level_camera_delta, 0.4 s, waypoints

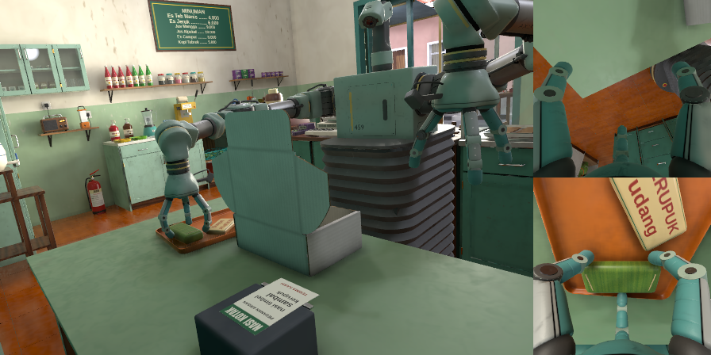R -246 319 918, 0 100 0, 18 0 -98, 86, tips 0 -53 147, 43 25 147, -44 25 147. L 310 146 590, 0 100 0, -68 0 73, 142, tips 0 82 147, 71 -41 147, -71 -41 147. Base. Camera 350, -2 22 97, 99 11 0

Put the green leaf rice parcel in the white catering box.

R499502501500499500488t500507500i494497500m502498500 L500500500500500500500 B500500500
